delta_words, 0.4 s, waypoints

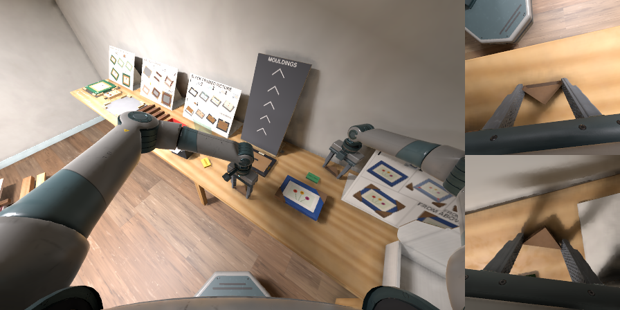R 525 694 507, 0 100 0, 52 0 -85, 76. L 40 695 390, 0 100 -1, -77 0 64, 76. Base. Head 0 48. Camera 712, 0 75 67, 100 0 0

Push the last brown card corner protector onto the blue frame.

R left 49 up 92 near 20 ccw 4 close 4 L left 30 up 86 away 18 ccw 26 close 4 B500500500
